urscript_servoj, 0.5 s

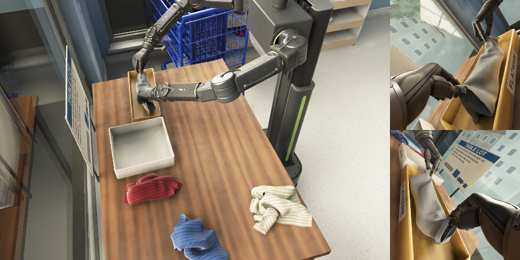R joints 86 46 -120 67 12 22 76, 655 -244 890, 29 28 -91, 65 64 41, 0, tips 11 35 105, 18 44 106, 1 42 107, -11 39 102, -23 40 91. L joints 81 18 -112 67 38 -6 57, 668 -21 889, 29 -29 -91, -66 63 -41, 0, tips 14 -39 104, 19 -48 107, 4 -32 102, -10 -38 102, -23 -40 91. Torso joints 733. Base. Camera 680 1145 1906, -14 -66 -74, -97 25 -3
servoj([1.4990, 0.8103, -2.0999, 1.1725, 0.2083, 0.3904, 1.3242]) # right
rq_move(255) # right
set_thumb([0.011, 0.035, 0.105]) # right
set_index([0.018, 0.044, 0.106]) # right
set_middle([0.001, 0.042, 0.107]) # right
set_ring([-0.011, 0.039, 0.102]) # right
set_little([-0.023, 0.040, 0.091]) # right
servoj([1.4205, 0.3197, -1.9500, 1.1607, 0.6643, -0.0975, 0.9868]) # left
rq_move(255) # left
set_thumb([0.014, -0.039, 0.104]) # left
set_index([0.019, -0.048, 0.107]) # left
set_middle([0.004, -0.032, 0.102]) # left
set_ring([-0.010, -0.038, 0.102]) # left
set_little([-0.023, -0.040, 0.091]) # left
set_torso([0.733])
set_base([0.000, 0.000, 0.0000])

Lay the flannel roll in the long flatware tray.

servoj([1.4890, 0.7939, -2.0949, 1.1427, 0.2108, 0.3997, 1.3240]) # right
rq_move(254) # right
set_thumb([0.018, 0.072, 0.083]) # right
set_index([0.015, 0.021, 0.094]) # right
set_middle([0.005, 0.029, 0.099]) # right
servoj([1.4261, 0.2997, -1.9750, 1.1237, 0.6819, -0.0731, 0.9904]) # left
set_thumb([0.018, -0.073, 0.083]) # left
set_index([0.015, -0.023, 0.095]) # left
set_middle([0.005, -0.028, 0.099]) # left
set_base([0.000, 0.000, 0.0001])
